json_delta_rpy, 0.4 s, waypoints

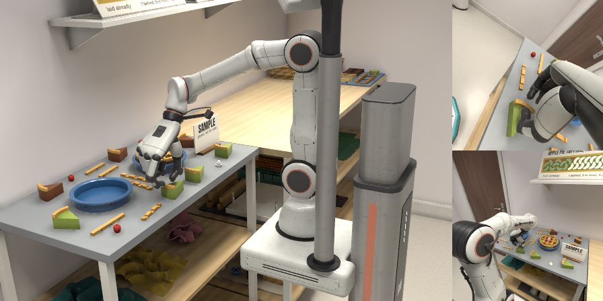R 444 158 905, -1 -6 -100, 14 99 -6, 11, tips 24 44 155, 25 90 157, 9 61 106, -14 57 93, -31 55 85. Base. Camera -468 1327 1564, 48 -80 -35, -86 -50 -4

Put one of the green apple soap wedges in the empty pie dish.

{"arm": {"position": {"x": 0.0, "y": 0.3, "z": -13.9}, "rotation": {"roll": -0.1, "pitch": 0.1, "yaw": 0.5}, "thumb": {"thumb_x": -0.1, "thumb_y": 0.1, "thumb_z": 0.5}, "index": {"index_x": -0.3, "index_y": -0.1, "index_z": 0.0}, "middle": {"middle_x": -0.1, "middle_y": -0.1, "middle_z": 0.3}, "ring": {"ring_x": -0.1, "ring_y": 0.8, "ring_z": 0.0}, "little": {"little_x": 0.6, "little_y": 0.6, "little_z": -0.1}}, "base": {"forward": -0.1, "left": 0.0, "turn_left": 0.0}}
